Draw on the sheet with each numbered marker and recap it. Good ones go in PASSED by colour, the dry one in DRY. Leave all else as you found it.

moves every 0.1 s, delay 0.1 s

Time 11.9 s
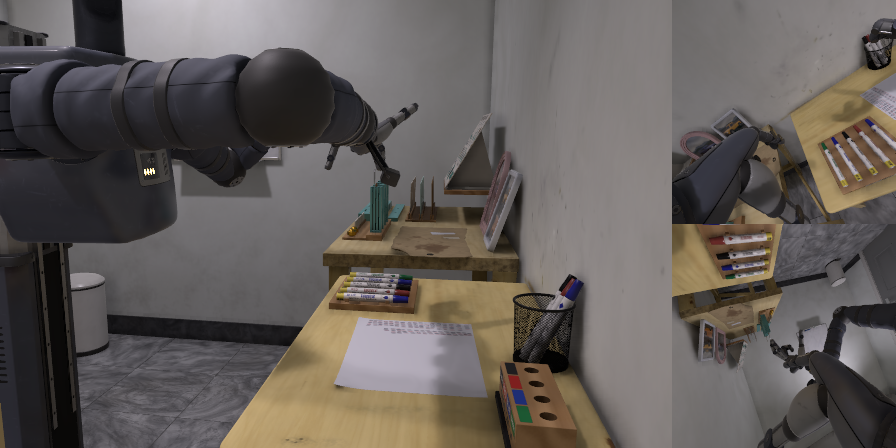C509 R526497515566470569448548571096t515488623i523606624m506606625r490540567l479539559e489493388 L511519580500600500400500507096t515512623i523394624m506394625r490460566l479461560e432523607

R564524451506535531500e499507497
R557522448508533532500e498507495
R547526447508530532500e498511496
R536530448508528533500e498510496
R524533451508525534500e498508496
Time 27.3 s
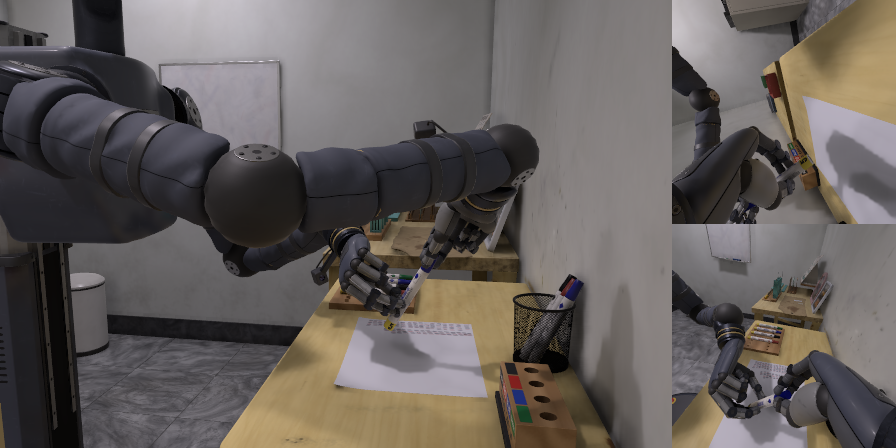C509 R535546453456587522534493594002t515539624i523553624m503558626r490543556l478542551e482515380 L524565459578546457548500587010t513468624i522443625m505444625r490457556l478458551e450568554

hold
R501498499t499517494i500497499m502484492
Rt498513495i500498500m502486493
Rt497514495
Ri500498499
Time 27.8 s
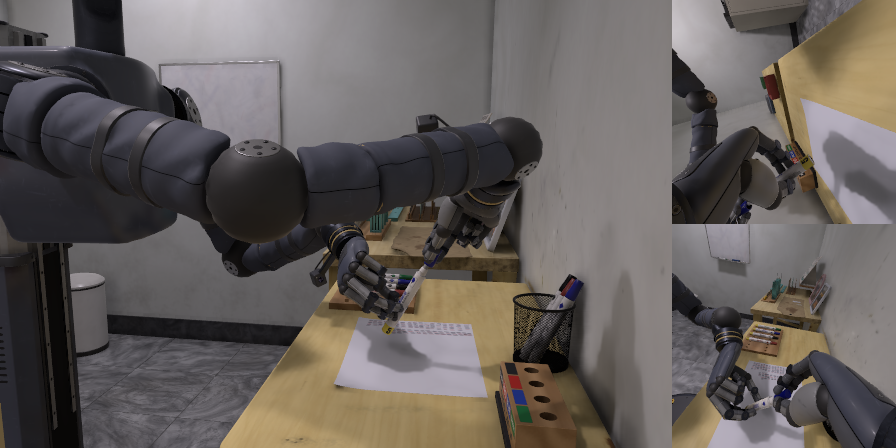C509 R536544453457587522534493594003t516538624i523554624m505559626r490543556l478542551e483514381 L523567459577547457549500587010t513468624i523443625m505443625r490457556l478458551e449568555

Ri500499499
R500499500 Lt504475490i499512495m500514492
R502495499t498514495i500501501m499487493e502493500 L499502500t504477492i499511496m500512493
R505490498t497513495i500502501 L498504501500500501500t503479492i499510496
R506487496 L498503503500499504500t502480493i498509497m498511494
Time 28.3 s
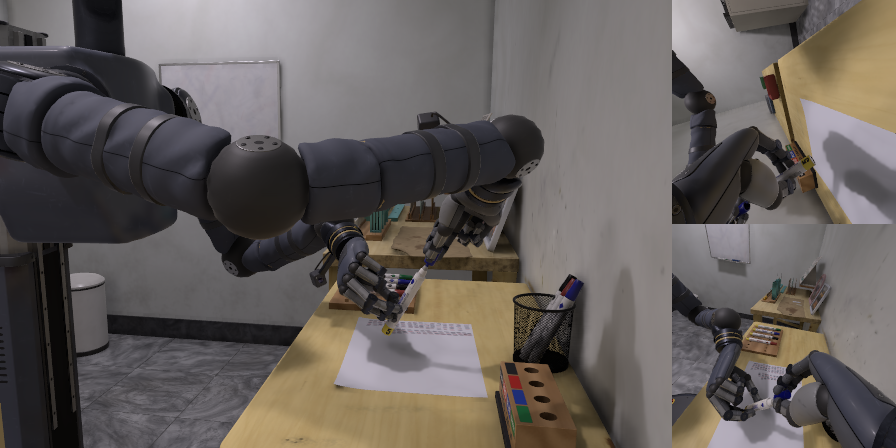C509 R537543453457587522534493594003t515538624i524554625m506559626r490543556l478542551e483513381 L523567459577547457549500587010t514469624i524444625m507443625r490457556l478458551e449568555

R505489495500502500500t497512496 L501498504499498509500t502481494
R502495490500507500500t497511496i500499500 L503494505499497516500i498508497m499510495
R498501486500512499500 L505492506500496522500t502481494
R495506483500515499500 L506490507500495525500
R494508482500516499500m500488494 L506490509499495527500t503482494
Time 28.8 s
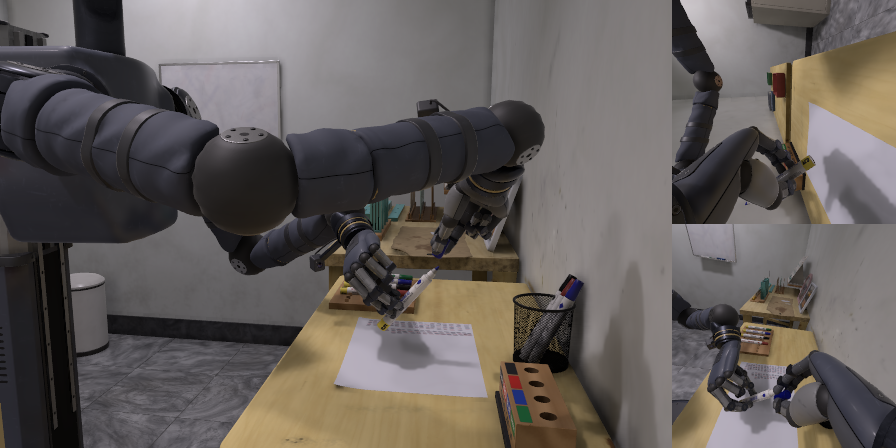C509 R538540448461588527545493589004t515537624i524554625m506559626r490543556l478542551e481511376 L524566462564565460542513590010t514469624i524444625m506444625r490457556l478458551e453566554

R494509483500517499500 L506491510499495528500i498507497e520492491
R494509484500516499500 L507491510499494528500
R495508486500514500500 L508491509499494527500m499509496
R496506489500511500500 L508492509499495527500
R497503494500506500500 L508495510500495528500
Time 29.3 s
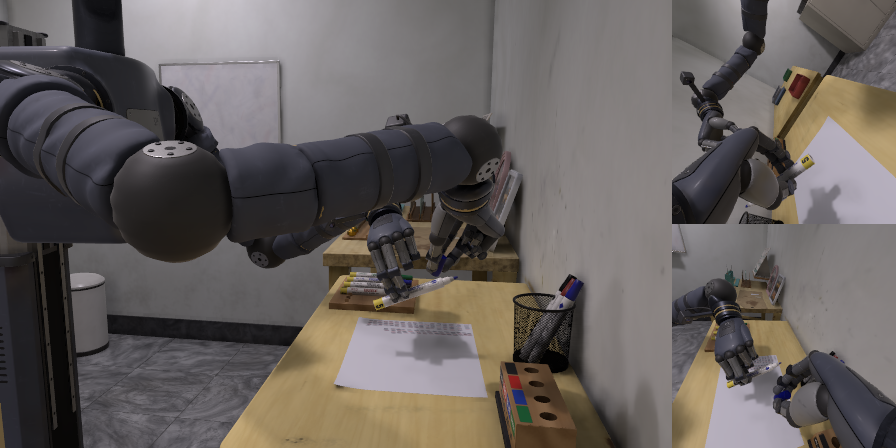C509 R535545440471588537568492573004t515537624i524554625m506559626r490543556l478542551e469514362 L526562467528588463522532592011t515469624i523443625m506444625r490457556l478458551e464562550

R499501498 L507498510500494528500
L507501510499494527500
L507503510499495527500
L507505510499495527500
L507505510499494527500
